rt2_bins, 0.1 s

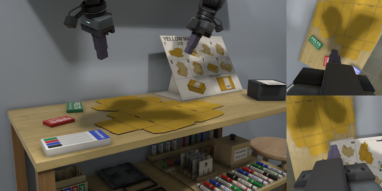R 491 -196 208, 21 36 -91, 97 5 25, 0. L 432 199 206, 30 -29 -91, -94 -23 -24, 0. Base. Camera -326 535 254, 83 -52 -21, -54 -84 0

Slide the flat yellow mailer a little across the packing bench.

0 128 128 120 128 128 128 254 128 128 120 128 128 128 255 128 128 128
